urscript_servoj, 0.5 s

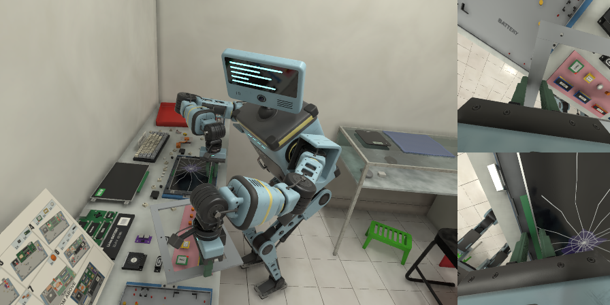R joints 136 17 -91 117 99 -87 37, 390 -14 29, 0 0 -100, 88 -47 0, 23. L joints 137 45 -84 42 85 -105 -8, 636 508 113, -1 1 -100, -9 -100 -1, 26. Torso joints 257. Base. Camera 862 983 742, -42 -77 -48, -89 44 9
servoj([2.3715, 0.2983, -1.5968, 2.0405, 1.7266, -1.5199, 0.6521]) # right
rq_move(201) # right
servoj([2.3902, 0.7775, -1.4680, 0.7398, 1.4775, -1.8392, -0.1322]) # left
rq_move(195) # left
set_torso([0.257])
set_base([0.000, 0.000, 0.0000])

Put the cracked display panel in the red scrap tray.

servoj([2.3764, 0.3026, -1.5905, 2.0384, 1.7343, -1.5255, 0.6462]) # right
rq_move(254) # right
servoj([2.3908, 0.7779, -1.4672, 0.7400, 1.4787, -1.8404, -0.1320]) # left
rq_move(255) # left
set_base([0.000, 0.000, 0.0001])
